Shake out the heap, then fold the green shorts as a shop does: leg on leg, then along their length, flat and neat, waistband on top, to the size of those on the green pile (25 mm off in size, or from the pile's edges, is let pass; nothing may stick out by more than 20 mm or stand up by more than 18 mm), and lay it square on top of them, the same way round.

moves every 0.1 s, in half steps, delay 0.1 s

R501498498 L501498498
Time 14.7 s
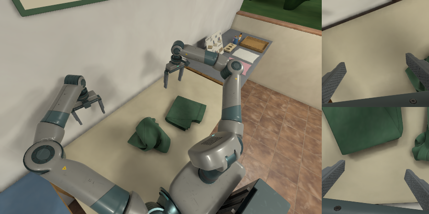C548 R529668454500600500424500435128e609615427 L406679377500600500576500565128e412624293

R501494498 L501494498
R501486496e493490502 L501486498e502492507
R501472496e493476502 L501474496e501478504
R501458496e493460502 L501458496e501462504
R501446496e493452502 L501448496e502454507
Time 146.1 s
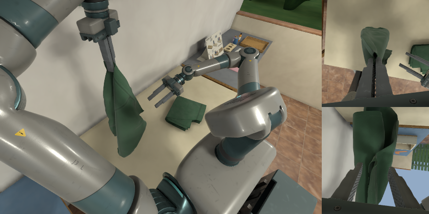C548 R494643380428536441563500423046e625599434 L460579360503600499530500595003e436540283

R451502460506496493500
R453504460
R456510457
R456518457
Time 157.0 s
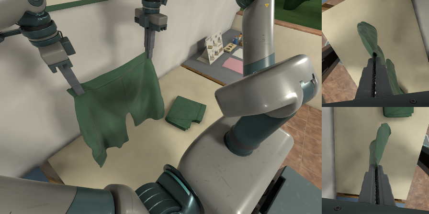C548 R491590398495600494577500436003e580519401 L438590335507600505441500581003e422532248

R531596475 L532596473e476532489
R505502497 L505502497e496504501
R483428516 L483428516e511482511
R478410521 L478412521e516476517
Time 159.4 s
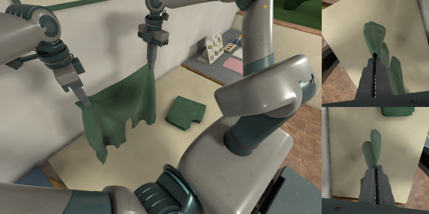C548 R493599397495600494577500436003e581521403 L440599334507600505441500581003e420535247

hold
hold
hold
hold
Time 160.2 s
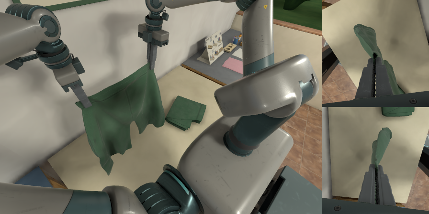C548 R493599397495600494577500436003e581521403 L440599334507600505441500581003e420535247

hold
hold
hold
hold
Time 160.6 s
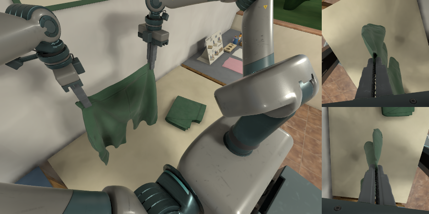C548 R493599397495600494577500436003e581521403 L440599334507600505441500581003e420535247

hold
hold
hold
hold
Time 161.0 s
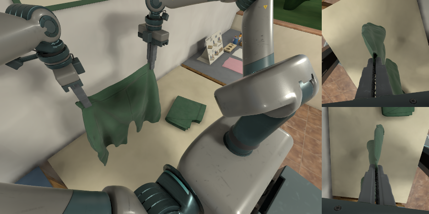C548 R493599397495600494577500436003e581521403 L440599334507600505441500581003e420535247

hold
hold
hold
hold
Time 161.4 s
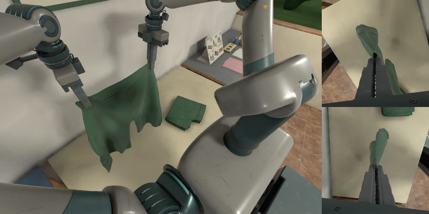C548 R493599397495600494577500436003e581521403 L440599334507600505441500581003e420535247

hold
hold
hold
hold
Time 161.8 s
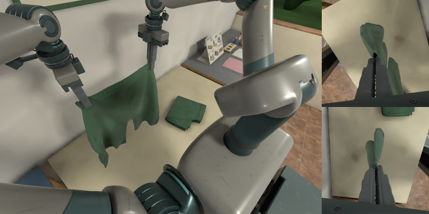C548 R493599397495600494577500436003e581521403 L440599334507600505441500581003e420535247

hold
hold
hold
hold
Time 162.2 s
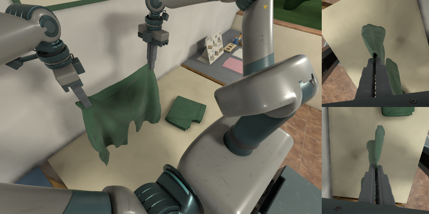C548 R493599397495600494577500436003e581521403 L440599334507600505441500581003e420535247

hold
hold
hold
hold
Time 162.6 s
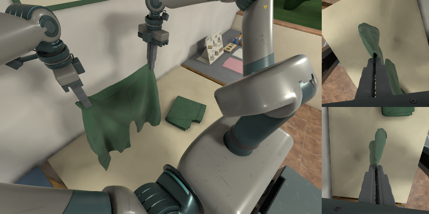C548 R493599397495600494577500436003e581521403 L440599334507600505441500581003e420535247

hold
hold
hold
hold
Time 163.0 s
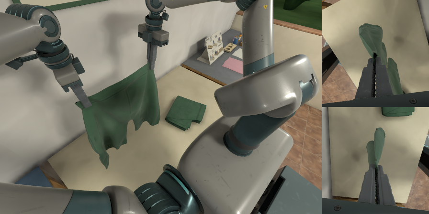C548 R493599397495600494577500436003e581521403 L440599334507600505441500581003e420535247

hold
hold
hold
hold
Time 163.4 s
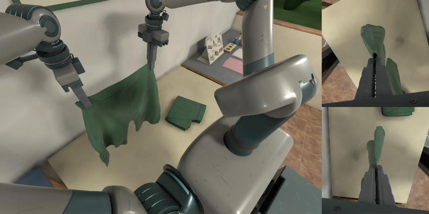C548 R493599397495600494577500436003e581521403 L440599334507600505441500581003e420535247

hold
hold
hold
hold
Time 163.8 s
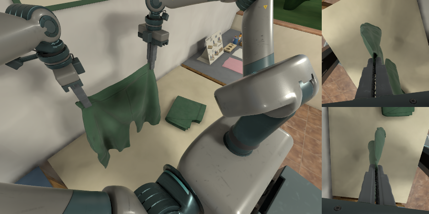C548 R493599397495600494577500436003e581521403 L440599334507600505441500581003e420535247

hold
hold
hold
hold
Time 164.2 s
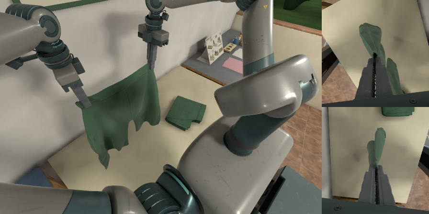C548 R493599397495600494577500436003e581521403 L440599334507600505441500581003e420535247

hold
hold
hold
hold
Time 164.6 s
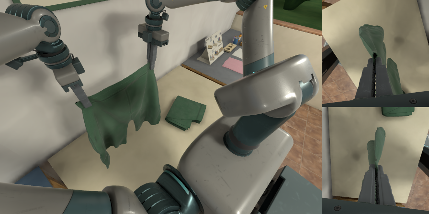C548 R493599397495600494577500436003e581521403 L440599334507600505441500581003e420535247

hold
hold
hold
hold
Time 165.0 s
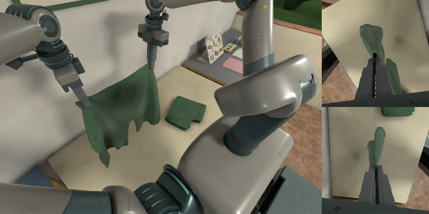C548 R493599397495600494577500436003e581521403 L440599334507600505441500581003e420535247

hold
hold
hold
R480498511501500502500 L484498506501498502500
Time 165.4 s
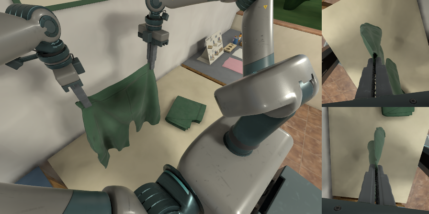C548 R493599397495600494577500436003e581521403 L440599334507600505441500581003e420535247

R454500525505498505500 L463500515505496505500
R423504539506496508500 L437504527506494508500
R404510549510496511500 L421510533507492512500
R396516555509496513500 L413516539509492513500e491512516
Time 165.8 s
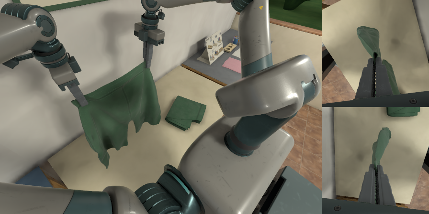C548 R488599399493600495577502437003e576522403 L436599335505600506440498580003e419536247

R398520555511496513500 L415520539510492515500
R404522555511496513500 L419522540510492515500
R409524554513496514500 L422524543510490515500
R411528555512496516500 L422528545510490515500
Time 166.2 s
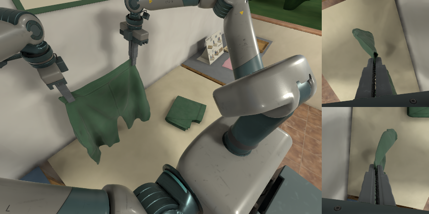C548 R467603410486599500579511439003e562528404 L419603343497599512437489577003e417538250

R412534557512498516500 L421532549510492515500
R411542563512498516500 L417542554510496515500e473540538
R410552565512500516500 L414552560510498517500e472548544
R415564562512500518500 L416564560512500518500e472550542
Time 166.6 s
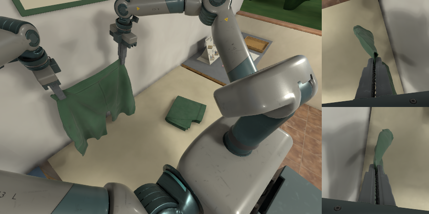C548 R450609420478597506579521442003e550536405 L404609352488598517434479573003e414543255

R428574553510500517500 L428572553512500516500e478544537
R461578531509500513500e473558524 L460578533509500513500
R495582509e495546528 L496580507506500508500
R532586482 L532586482501500502500e473554491
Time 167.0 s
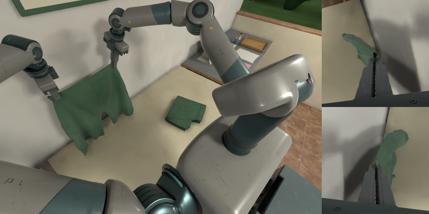C548 R437621429471595511577530443003e541546407 L390621361481596522436471571003e410550261

R557588466498500499500 L555588463501500498500e472558482
R566588456495500497500e527520530 L566590456497502495500
R568588456494502492500e524534535 L566588456496504493500
R568588456494502492500 L568586456494504492500
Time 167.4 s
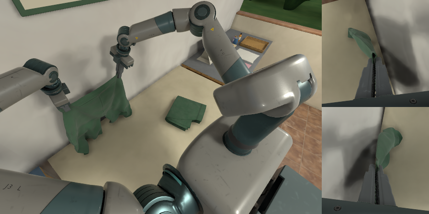C548 R443638425470595512576531443003e545549412 L397639357479595523436469571003e406559258

R567586458492502492500 L568586456492504492500
R568584454492502492500 L570584455492504490500e481556495
R571582453492502490500 L571582453492506490500e481560495
R571578451492502490500 L571580451492506490500
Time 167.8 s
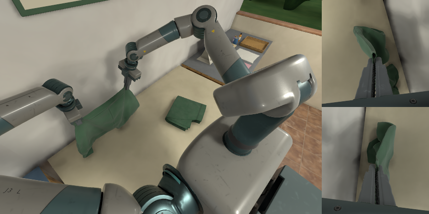C548 R454655417475596508577525441003e549553416 L408655349485597519437476574003e403565256

R573578451492502490500 L571578451492506492500
R575578452492502490500e508540525 L573578451492506492500e487552503
R575580452492502492500e509546527 L575576452492506492500e485562502
R575578452492504492500e512558534 L575576452492504490500e487562503
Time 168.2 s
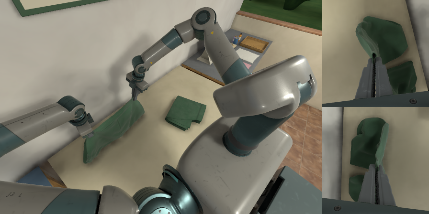C548 R465667410480598505577519440003e550555418 L419668342490598515438482576003e400574255

R573576451492504492500e520576543 L574576449492504490500e490556506
R574576449492502490500e530600551 L574576449494504490500e491568504
R576578450494502492500e534608551 L574578449494506492500e493572504
R573578451495502495500e538614545 L573576451495504495500e493582504
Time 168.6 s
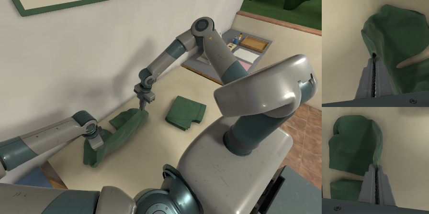C548 R479683400486599501577511437003e554567425 L433684332497599511440489579003e398585255

R571574453497502495500e534608536 L571574453495504495500e492582506
R561564458e539616533 L563564459e495574503
R551552464497500497500e554640531 L553552465e499572496
R546546469e566658526 L546544469499502498500e504588485
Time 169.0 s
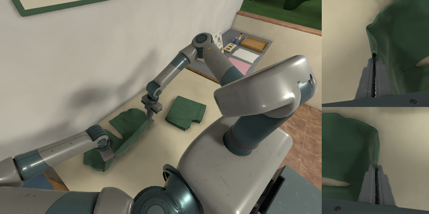C548 R492697392490599499577507436003e560587433 L445697324500600508441493581003e397600255

R547546471e569664514 L546544469e509608473
R552550468498502499500e566658501 L549550465499502498500e519624468
R555554463499502498500e563650490 L554554461499502498500e524628463
R561560458499502498500e561644479 L561560456499502498500e532628465
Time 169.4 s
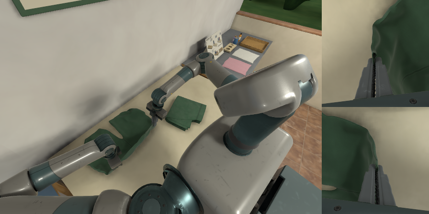C548 R500706386491600497577505436003e572615436 L453706318501600507442495581003e398617252

R566564456499502498500e564636471 L566564454499502498500e540626465
R571566453e568626464 L571566453e548626461
R573566451e567614460 L571564451e558620460
R576566450e570606455 L574564449e561614456
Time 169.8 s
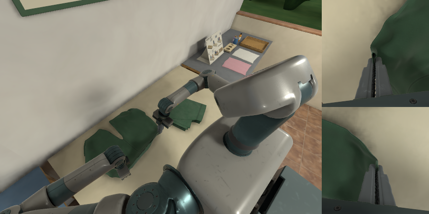C548 R511717379492600496576504435003e583639432 L464717311503600506443497582003e405640245

R576564448e577606444 L576564448e566604456
R568556454e573596443 L569558452e560586460
R556544461e564578447 L556544461e548562467
R535528476e540548465 L536528474e530536481
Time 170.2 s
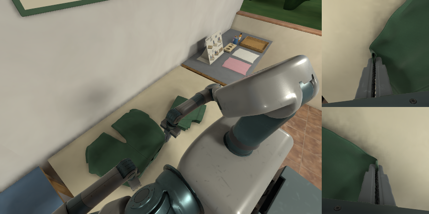C548 R524728370492600496576503435003e597658423 L477729302503600506443497582003e416659237

Re519524482 Le515516492
R505504497
hold
hold
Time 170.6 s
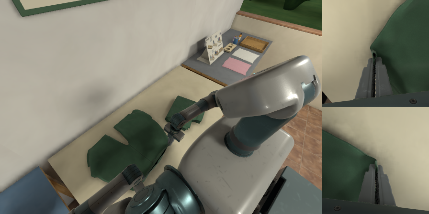C548 R528732367492600497576504435003e603665418 L482732299503600506443496582003e420664234

hold
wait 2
R502498501
R504498501
hold
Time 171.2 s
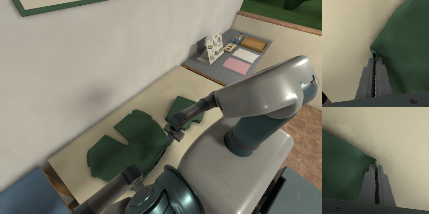C548 R528732367492600496576504435003e603665418 L482732299503600506443497582003e420664234

hold
hold
L502500499500502500540
L502500499500502500540
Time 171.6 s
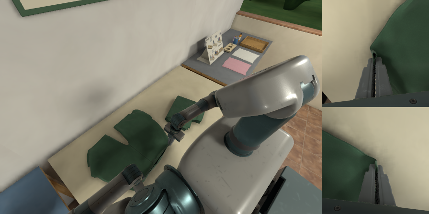C548 R528732367492600496576504435003e603665418 L482732299503600506443497582003e420664234

L502500499500500500540
L502498499500500500540
L500498500500500500540
L500498500500500500515
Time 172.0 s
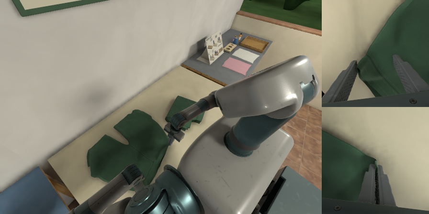C548 R528732367492600497576504435003e603664418 L482732299503600506443497582086e420664234

hold
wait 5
L504500501
hold
hold
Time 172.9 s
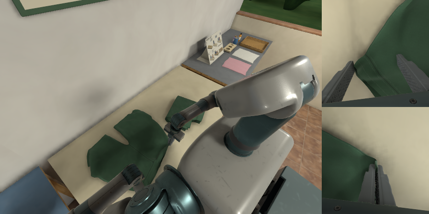C548 R528732367492600497576504435003e603664418 L482732299503600506443497582091e420664235

L502498501
hold
hold
L502498499500500500535
hold
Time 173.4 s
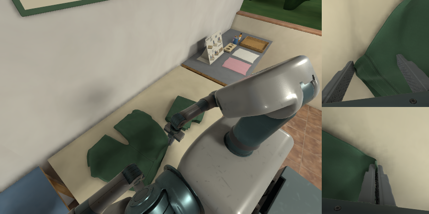C548 R528732367492600496576504435003e603664418 L482732300503600506443497582091e420665235

hold
hold
L500500500
L493498496498504501500e500498500
